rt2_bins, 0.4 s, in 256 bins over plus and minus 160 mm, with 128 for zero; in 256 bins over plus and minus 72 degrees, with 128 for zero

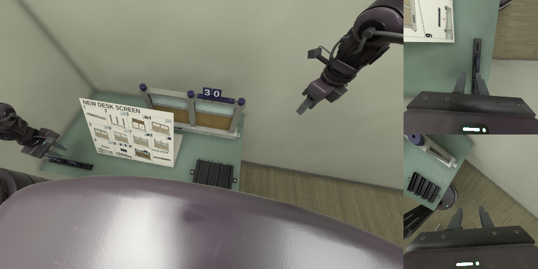R 508 -269 358, 0 -1 -100, 65 -76 0, 38. L 254 691 121, -1 -1 -100, -100 6 0, 22. Base. Camera 119 16 771, 47 9 -88, 19 -98 0

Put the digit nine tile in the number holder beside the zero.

0 128 128 128 128 128 128 167 124 135 124 128 128 133 204 128 128 128
